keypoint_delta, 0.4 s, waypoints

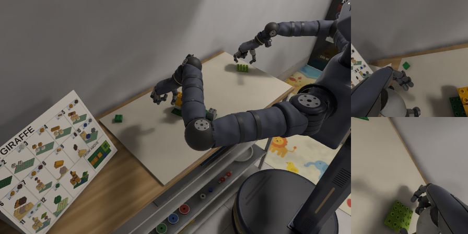R 379 839 1296, 0 100 0, -99 0 17, 40, tips 15 9 115, 15 84 117, 6 44 74, -10 40 66, -22 39 60. L -39 759 875, 0 100 0, 99 0 -17, 44, tips 15 -17 124, 24 -76 126, 6 -76 125, -10 -41 66, -21 -39 59. Camera 889, 0 70 72, 100 0 0

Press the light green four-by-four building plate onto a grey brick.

R498534496498499501507500501t500500500i500500500m500500501r500500500l500500500 L500500500504500499495500500t500500500m500501500l500500500
